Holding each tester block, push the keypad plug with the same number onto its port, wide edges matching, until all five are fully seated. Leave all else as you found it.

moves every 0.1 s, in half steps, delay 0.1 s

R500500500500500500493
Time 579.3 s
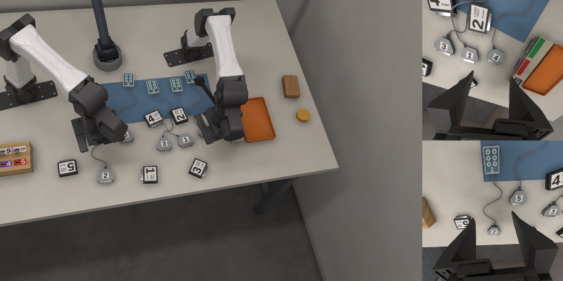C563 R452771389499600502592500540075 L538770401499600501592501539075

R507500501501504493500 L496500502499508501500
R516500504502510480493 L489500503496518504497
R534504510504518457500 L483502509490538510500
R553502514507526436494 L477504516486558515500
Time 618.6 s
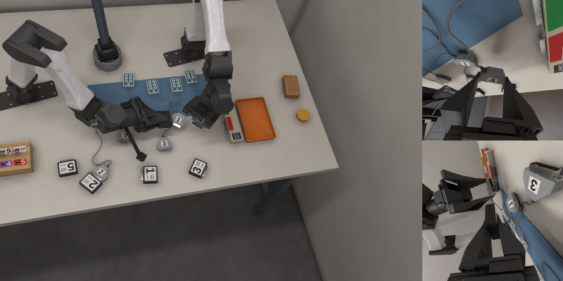C563 R506774404587520545479598498016 L532782408473591468580503440052

R530498517 L485490505483584525500
R538498524 L482492505477580528500
R543500524497498494500 L482492505474568528500
R543498521 L480492504473554527500
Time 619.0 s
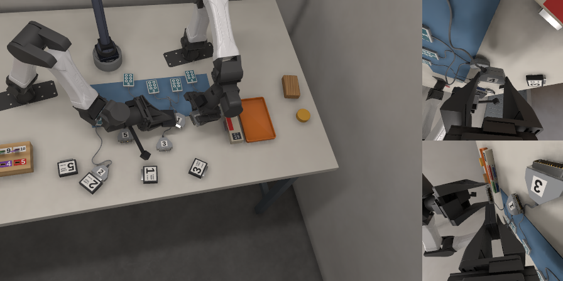C563 R510776406587520545478597499016 L529781410448583480541504409052

R537498516 L476490502478536521500
R527496512 L472488501483522512500
L475490501
L480492504
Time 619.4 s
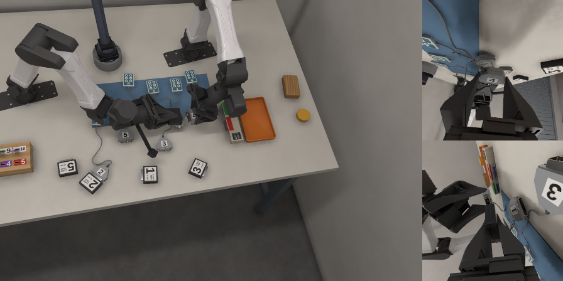C563 R515776409587520545479598498016 L525779410436575483522496402052

hold
L489494503
L492496503500500503500
hold
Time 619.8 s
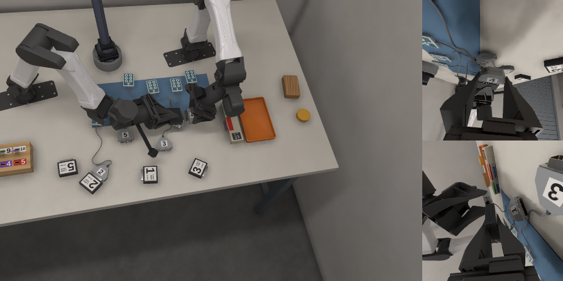C563 R515776409587520545479598498016 L524779411436575483520496402052

hold
L493498502500500500500
L493502505501502499500
L490504507503502497500
L489506509503502497500
L488504508
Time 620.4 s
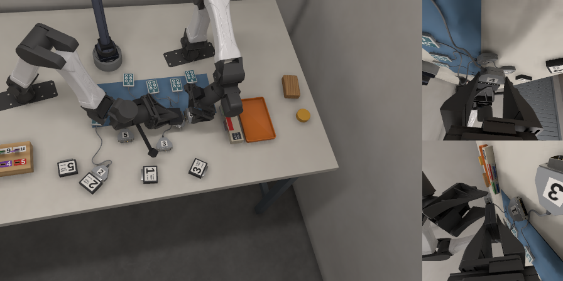C563 R515776409587520545479598498016 L523780411436576485520497402052

L487500505
L490496502
L492496500
hold
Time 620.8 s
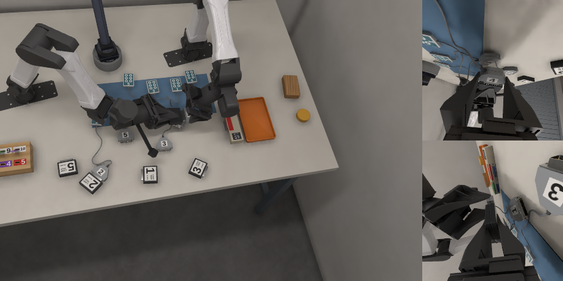C563 R515776409587520545479598498016 L521780411437576485519497402052

hold
L497496497499500501500
L501496493499500504500
L501496490
L500494489499500507500
hold
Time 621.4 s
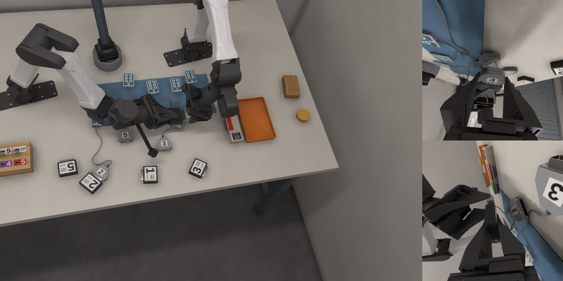C563 R515777409587520545478598498016 L522780411437576486520498402052

L497494489497500509500
hold
L497492489496500507500
hold
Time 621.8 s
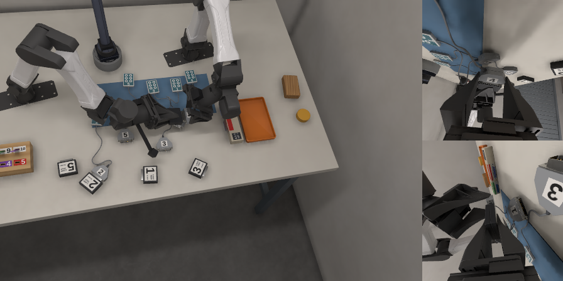C563 R515777409587520545478598498016 L522780411435575486520499402052

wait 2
R510494510500498497500 L460476487492502520500
R510496515499496499500 L425460487489504536500
R515496516497498497500 L397440484488504551500
R520496516497500497500 L371420484486506566500
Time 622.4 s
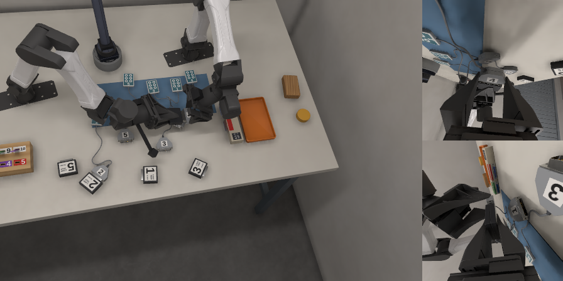C563 R515776409587520545478598498016 L520780411434574486520499402052

R526492516496502496500 L345398485485508581500
R528490526494500495500 L325380488482514593500
R522490556498484496500 L320374483470526592500
R516490586504470496500 L318374479457536588500
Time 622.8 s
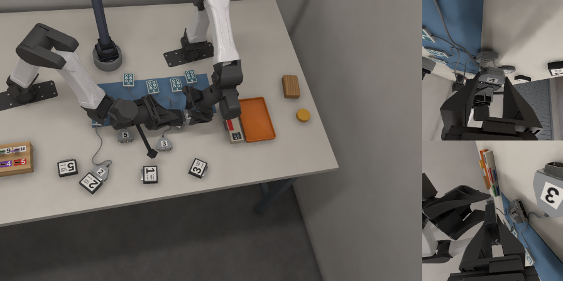C563 R515777408588521543478598497016 L519779409433572483524499403052

R515492590504466496500 L318374479457538588500
R516490583503472494500 L321374481462534588500
R525488553497488494500 L328374488478520591500
R532486521493504493500 L336376495491508595500
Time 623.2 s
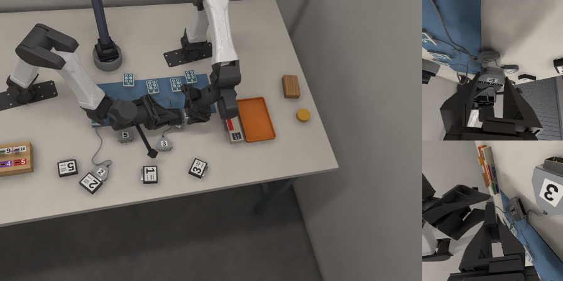C563 R515777409586520546478598498016 L518780410433572485518496402052

R533486517493506493500 L336376495492506597500
R532486527493502493500 L337376493487512594500
R526486557498488493500 L335374484474522590500
R520486584503474494500 L334372477461530589500
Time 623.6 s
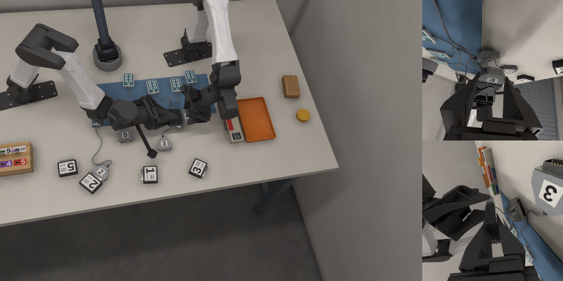C563 R515777409587521545478597498016 L518780410432572485521499402052

R519486588503470494500 L332370475459532588500
R520488578500476494500 L334372477464528589500
R526488551497490494500 L335374484475518592500
R532488524493504493500 L338374492489508594500
R533488520493506493500 L340376493491508595500
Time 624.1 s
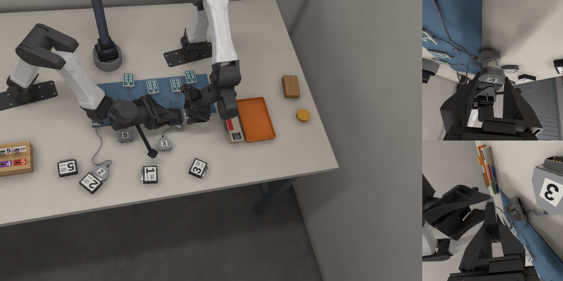C563 R515777410586520546478598498016 L518780410432572485518497402052

L343378493489508591500
R527488530494498495500 L364398488483512577500
R520490535497494494500 L386420485481512562500
R514492529 L415440486485510546500
R511492521498496496500 L446462491490506529500
R506496511497498497500 L476480497495502514500
R503498503499500499500 L503494503497500500500
R503498503 L507498504499498499500
L507498504
hold
R503496503
L502498504499500499517
hold
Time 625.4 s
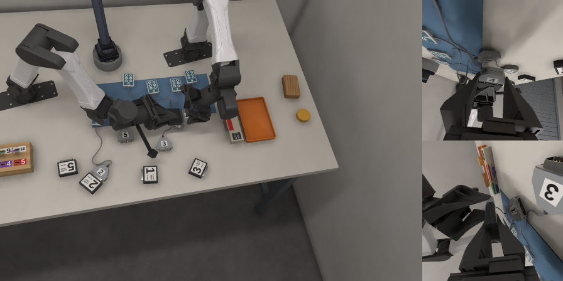C563 R514777409587521545478597498016 L520780410434573485520499402052

hold
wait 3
L503496503
L511484500
R503494503501500499500 L521468498497500497500
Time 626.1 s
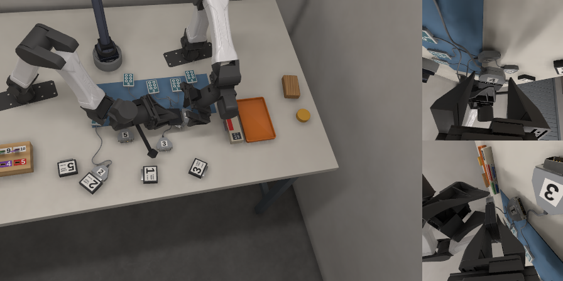C563 R514777409587521545478597498016 L520780411434573485520499402069

R507484504512504505500 L534448499497500497500
R510472507529510513500 L543434501499500499500
R515454511552520526500 L541428506
R519434512575528534500 L536432506
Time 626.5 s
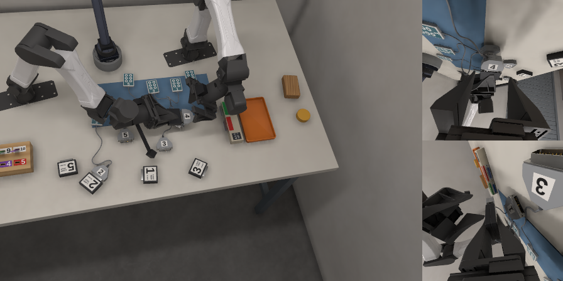C563 R514778409587523545470595510016 L525772411434573485520499402069

R520424513592536542500 L526452505501500499500
R519426515601538544500 L520472502
R516438518604540544500
R515452519605542543500
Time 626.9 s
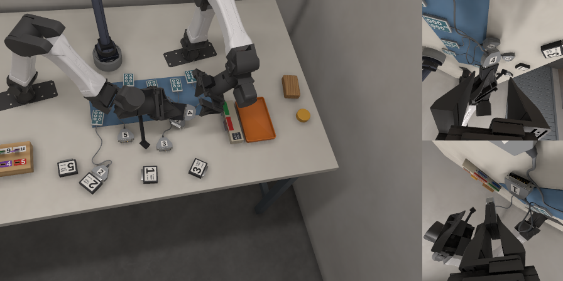C563 R516771411589525539455563563016 L528764412434573486520499402069

R515470514605544543500
R514484508606546541500 L504500498
R520490505608546537500 L497500503499496499500
R523500508607546534500 L489502512497490500500
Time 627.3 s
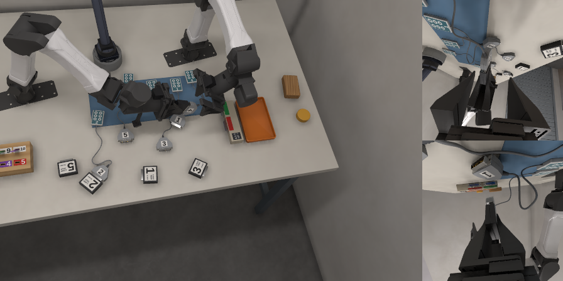C563 R517770414591528531467500594016 L528764412434573486520499402069

R517522508609548535500 L484508526494478500500
R510534510610550537500 L477512539494470500500
R512528517612550535500 L475512542496466502500
R511516524612550533500 L475514539494468503500
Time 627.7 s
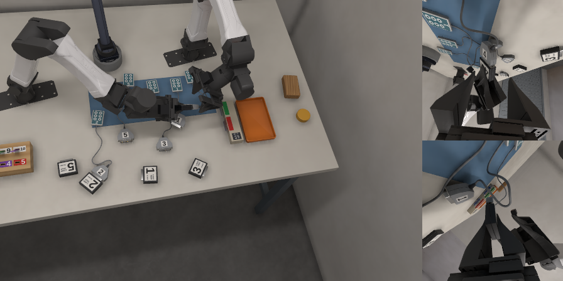C563 R519774417592531525500437578016 L526766416437574476532497405069

R511506521603548527500 L478512529496478504500
R510500515589542522500 L485508519497488503500
R510498512563530515500
R507498510539518508500 L493500505499498501500
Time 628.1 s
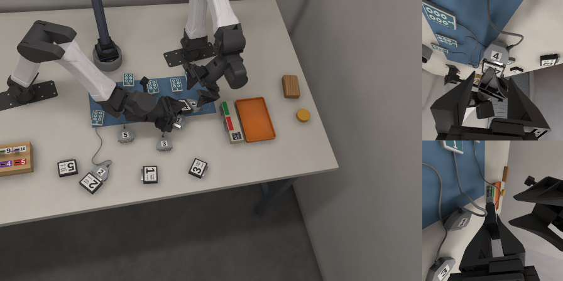C563 R520775420592533519528408527016 L523767421440572467544496410069

R505498507520508502500
hold
L496500502
hold
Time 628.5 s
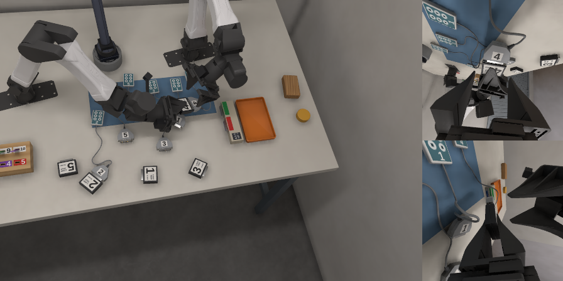C563 R521774420592534518532406514016 L523767421440572466545496411069

hold
L490510499500500503500
L486522498502500504500
L479534494502500507500
L474542490
L473546488502500507500
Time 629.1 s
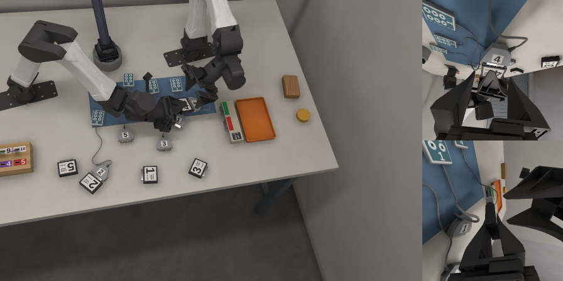C563 R521774420592534518532406514016 L522770421439572466545496411069

L476542491502502507500
L483530495
hold
hold
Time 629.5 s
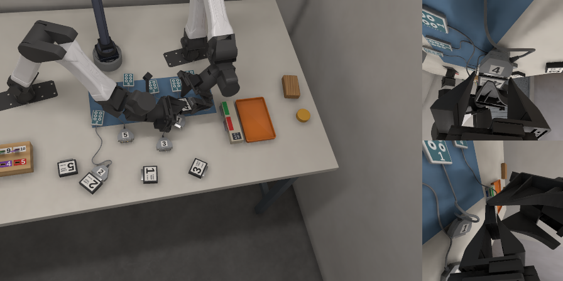C563 R521774420592534518532406514016 L519776418437570466544497411069

hold
L492506503502500504460
L492506503502500504460
L493506502503500503460
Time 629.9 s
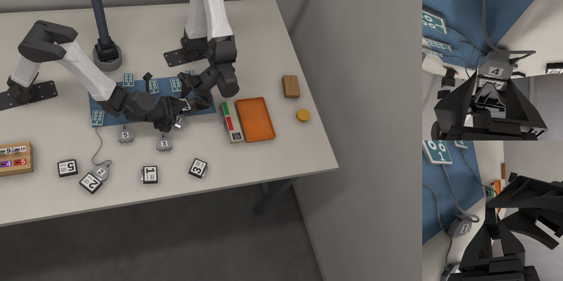C563 R521774420592534518532406514016 L519777418437570466545497411055

L494504503501500501490
L494504503501500501490
L494504503501500501490
hold
hold
hold
hold
R503500503501500499524
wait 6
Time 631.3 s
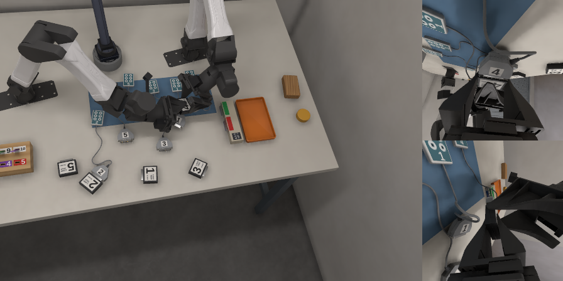C563 R521774420592534518532406514027 L519777418437570466545497411054

hold
R494496500
R481486494
R457470490499500499500
R431448483499500499500
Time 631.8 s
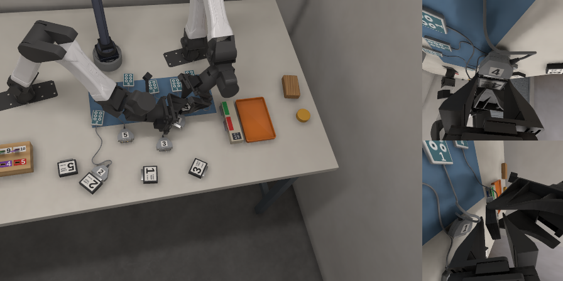C563 R520775420592534518532406514040 L519777418437570466545497411054

R424442479 L498504496504496501500
R437454483498500496500 L505502486508488497500
R457476490498498496500 L515504478519474491500
R473494497 L524504468529456486500
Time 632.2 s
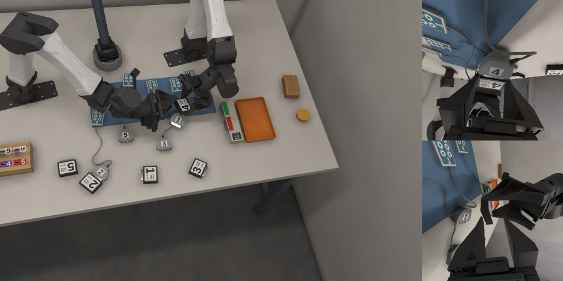C563 R510766417593533517531406514040 L519777418438571466547499412054

L531502458535440483500
L532502453536428482500
L534502452533420482500
L534504452529416483500
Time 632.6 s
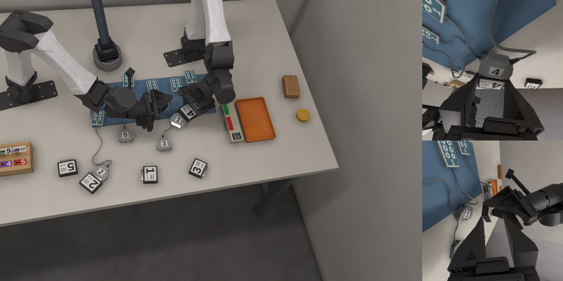C563 R508766417593533517531406514040 L523779414455583466572510431054

L535504453522412482500
L534504455516410482500
L534502455508408483500
L535502453501406484500
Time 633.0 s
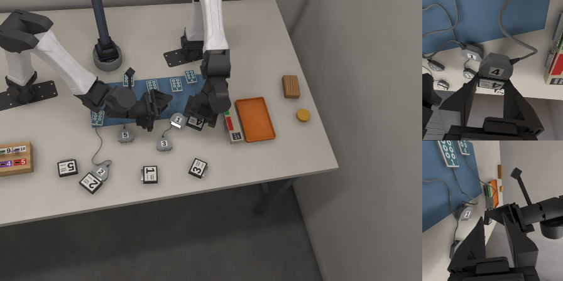C563 R508766417593533517531406514040 L529780408483592465597509477054

L534506458494408486500
L533514465491410486500
L531524469487420488500
L529536472487438491500
